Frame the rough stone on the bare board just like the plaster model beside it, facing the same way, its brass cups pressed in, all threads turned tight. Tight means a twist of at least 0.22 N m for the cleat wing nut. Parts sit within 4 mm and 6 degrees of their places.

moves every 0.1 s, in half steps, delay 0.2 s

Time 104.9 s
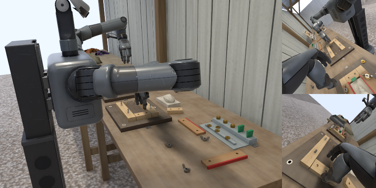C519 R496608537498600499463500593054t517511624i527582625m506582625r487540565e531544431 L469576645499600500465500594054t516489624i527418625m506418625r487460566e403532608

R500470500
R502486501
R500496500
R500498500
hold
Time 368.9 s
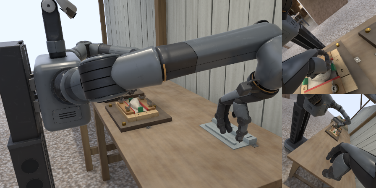C519 R554576390500600500464500593032t517522624i526570624m506571625r487540567e481532374 L484614578517598510586480547000t535423594i530384618m506459565r487462560e418550610

R502504491 L514500470i499508503
L514500470i499509503
R502506491 L513500469i499509503
Li499508503
hold
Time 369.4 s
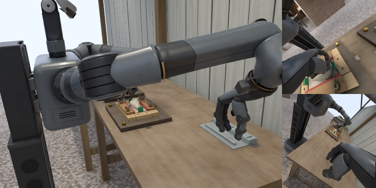C519 R554576390500600499464501593032t517522624i526570624m506571625r487540567e481532374 L485614577516598511588481544000t535423594i530386619m506459565r487462560e420551609

R504504495 Li499507503
R505504497 L507500482
R507504498 L507500482
L507500485i500504502e497494500
L507500485497492497500e497492500
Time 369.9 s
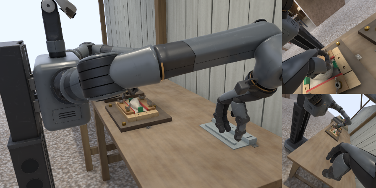C519 R554576390500600499464500593032t517522624i526570624m506571625r487540567e481532374 L485614576517598510587480544000t535423594i529391621m506459565r487462560e420551609

L506496489498494499500
L504492495500496500500
R502502494 L503484500500498500500i500503501
R501500498 L497476503500500500500i500498499
L495468496500502500500
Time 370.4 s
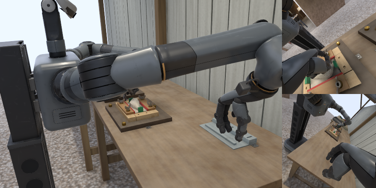C519 R554576389499600500465500594032t517522624i526570624m506571625r487540567e481532373 L486612575517598510588481544000t535423594i529395623m506459565r487462560e421550609

R499498504 L497466482500508500500i500496498
L501472459500516500500i500496498
L506480437500524500500
L508488421500530500500
R500500497 L509496414498534499500
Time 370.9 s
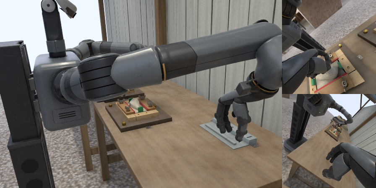C519 R555576390500600500465500594032t517522624i526570624m506571625r487540567e481532374 L486604569518598508591480535000t535423594i529391621m506459565r487462560e424548608

L508502415498534499500e564504480
R497500497 L505504419498532499500e560488477
R498500499 L504510433497526500500e553492477
L504520451497518500500
L503528471500510500500
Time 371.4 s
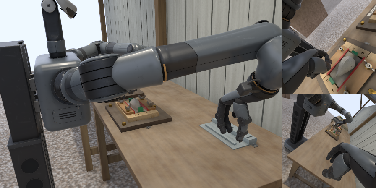C519 R555576389500600500464500593032t517522624i526570624m506571625r487540567e481532374 L488604547520598502598480506000t535423594i530390620m506459565r487462560e441549603

L502530488500506500500
L500524497
L500518500
L498512499
hold
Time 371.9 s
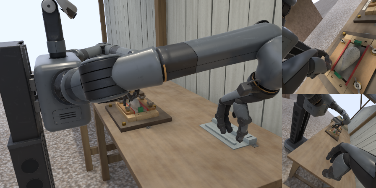C519 R555576389500600500464500593032t517522624i526570624m506571625r487540567e481532374 L488611541520598500598480499000t535423594i530390620m506459565r487462560e445553601

hold
L500500503
hold
hold
L506500505
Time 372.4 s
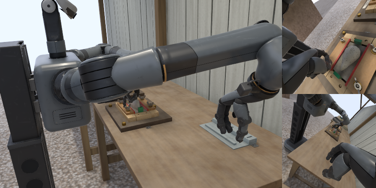C519 R555576389500600500464500593032t517522624i526570624m506571625r487540567e481532374 L488612541520598499598480499000t535423594i530390620m506459565r487462560e444553601

L514500509498500499500
L523500506
L531500503
L531500487
L527500471
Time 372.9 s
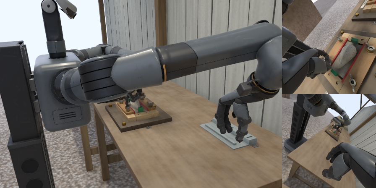C519 R555576389500600500464500593032t517522624i526570624m506571625r487540567e481532374 L493612542521598499598479499000t535423594i530390620m506459565r487462560e446554600

L513500459
L493500452i500503502
L470500464500498500500i500502501
L454500483
L455500510
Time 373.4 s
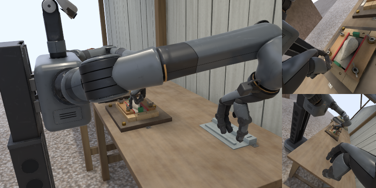C519 R555576389499600500464500593032t517522624i526570624m506571625r487540567e481532374 L494612533520598499598480499000t535423594i529392622m506459565r487462560e452556596

L464500530i500497499e462486523
L484502541
L505500544i500496498
L527500533i500497499
L541500519
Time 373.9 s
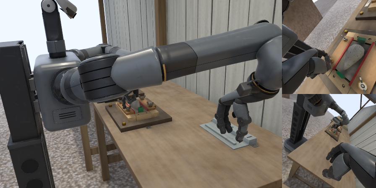C519 R554576389500600500464500593032t517522624i526570624m506571625r487540567e481532374 L488612540520598499598480500000t535423594i530390621m506459565r487462560e444553602

L544500495
L537500474
L519500461i500504502
L498500452i499505502
L475500458
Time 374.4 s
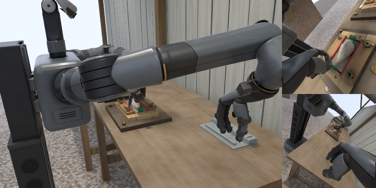C519 R555576390500600499464500593032t517522624i526570624m506571625r487540567e481532374 L497613539520598499598480499000t535423594i530387620m506459565r487462560e451555597

L458500475
L455500501
L460502524i500498499
L478502539e464490522
L497500544i500496498e470484517
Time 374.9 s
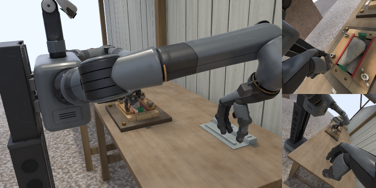C519 R555576389499600500465500594032t517522624i526570624m506571625r487540567e481532373 L488613535521598499598479499000t535423594i529393622m506459565r487462560e448555599

L519500537e488494508
L538500524i500498499e508502496
L544500503
L541500482i500501500
L525500464i500502501
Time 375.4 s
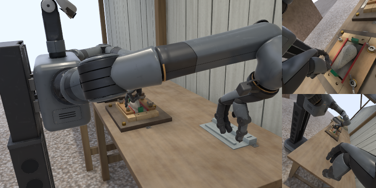C519 R555576390500600500464500593032t517522624i526570624m506571625r487540567e481532374 L493613542520598499598480500000t535423594i530386618m506459565r487462560e447554600

L507500454i499505503
L480500452i499505503
L463500466i500503501
L454500493
L456500518
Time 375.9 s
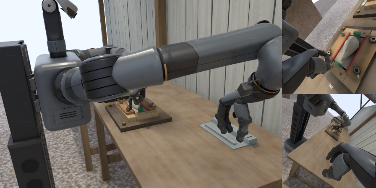C519 R555576389499600500464500593032t517522624i526570624m506571625r487540567e481532374 L493613533520598499598480499000t535423594i529393622m506459565r487462560e452556597

L471502535i500496499
L491502542
L514500540i500496498
L534500531i500498499
L544500510e520496491
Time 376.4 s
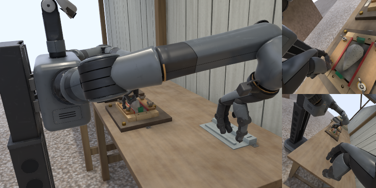C519 R554576389500600500464500593032t517522624i526570624m506571625r487540567e481532374 L488613541520598499598480500000t535423594i530389620m506459565r487462560e444555602

L543500489
L531500469
L513500456
L488500451i500505502
L467500462i500503501
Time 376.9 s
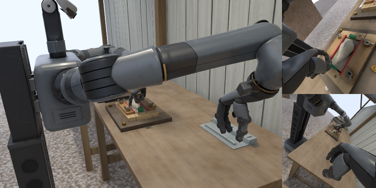C519 R555576390500600499464500593032t517522624i526570624m506571625r487540567e481532374 L497613538520598499598480499000t535423594i530388620m506459565r487462560e452555597

L456500484i500501500
L455500510
L466502532
L484502541
L508500540i500497499
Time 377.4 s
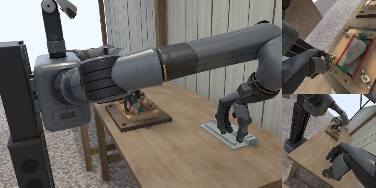C519 R555576389499600500465500593032t517522624i526570624m506571625r487540567e481532374 L488613536521598499598479499000t535423594i529394622m506459565r487462560e447555600

L527500533i500497499
L537500518i500498500
L536500501
L529500490e523494488
L521500484e524498484
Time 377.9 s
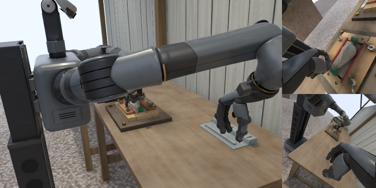C519 R555576389500600500464500593032t517522624i526570624m506571625r487540567e481532374 L493613542520598499598480500000t535423594i530385619m506459565r487462560e447556600

L515500479e519502490
L508500478
L505500475i499507503
L502500473i499508503
R499502492 L500498472i499509504
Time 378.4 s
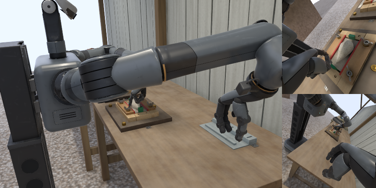C519 R555576391500600499464501593032t517522624i526570624m506571625r487540567e481533374 L497614540520598500598480497000t535423594i530383618m506459565r487462560e451555597

L500498472i499510504
Li499511504
R501504490 L499498473i499512505
Li499513505
Li499514505
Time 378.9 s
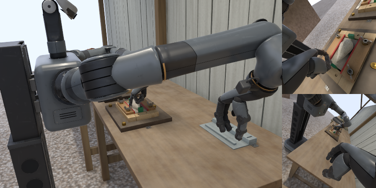C519 R555576390500600499464501593032t517522624i526570624m506571625r487540567e481533374 L497613539520598500598480494000t535423594i530385618m506459565r487462560e452555596

hold
R501504493 L501500477i498515505
R502504494 L501500480i498516505
L503498484496490499500
L503494490498494499500e499484504
L502486504500498500500i499507501e496466502
R499500502 L498476514500498500500i500496499e489464507
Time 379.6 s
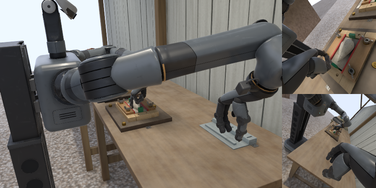C519 R554576389500600500465500594032t517522624i526570624m506571625r487540567e481532373 L497613538520598500598480494000t535423594i529397623m506459565r487462560e453554596

R499498504 L491464521499498502500i501490497e486464507
R501496506 L484452523501500506500i501490497e484456507
L474444531499500510500i501494498e473450511
L464438537500500516500e464442512
L457436545500500518500e460444511
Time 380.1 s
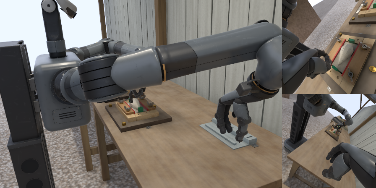C519 R555576390500600500465500594032t517522624i526570624m506571625r487540567e481532373 L495604542517599500598483494000t535423594i529392621m506459565r487462560e448542599

R498500499 L456438547500500518500e457446508
R498500499 L461450540500500516500e464462506
L472462531500502513500e473476504
R500500497 L485478518499502510500e487490503
L494490508
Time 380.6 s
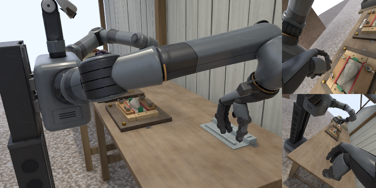C519 R555576390500600500464500593032t517522624i526570624m506571625r487540567e481532374 L483588554503600499600497494000t535423594i529390621m506459565r487462560e437530601

L497496503
hold
hold
hold
Lt500507508i500500501m500501504r500500501
Lt497529524i500501502m500500522r501503514
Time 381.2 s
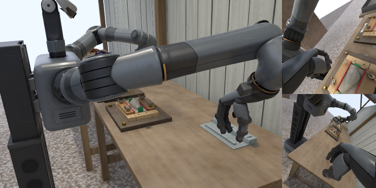C519 R555576389500600500464500593032t517522624i526570624m506571625r487540567e481532374 L482586556500600499600500494000t535423594i529390621m506459565r487462560e436530601

Lt491559530i500503502m500473551r500490545
Lt486574520i500504502m500440553r497453559
Lt484562504r495436544
Lm500463507r495443515
Lm500482499r497471499
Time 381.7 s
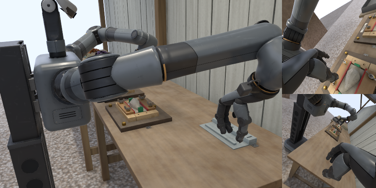C519 R555576389500600500464500593032t517522624i526570624m506571625r487540567e481532374 L482586556500600499600500494079t522498626i529393623m506411626r485424622e436530601

Lr499488497
hold
Lt500501500
Lr500499500
hold
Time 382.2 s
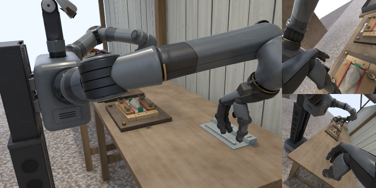C519 R555576389500600500464500593032t517522624i526570624m506571625r487540567e481532374 L482586556500600499600500494096t517513622i529393623m506393625r482394621e436530601

hold
hold
hold
hold
hold
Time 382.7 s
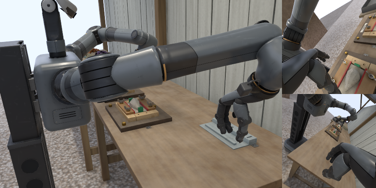C519 R555576389500600500464500593032t517522624i526570624m506571625r487540567e481532374 L482586556500600499600500494096t517513622i529393623m506393625r482393621e436530601

hold
hold
hold
hold
hold
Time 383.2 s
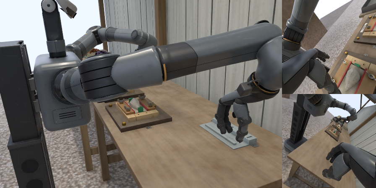C519 R555576389500600500464500593032t517522624i526570624m506571625r487540567e481532374 L482586556500600499600500494096t517513622i529393623m506393625r482393621e436530601

done
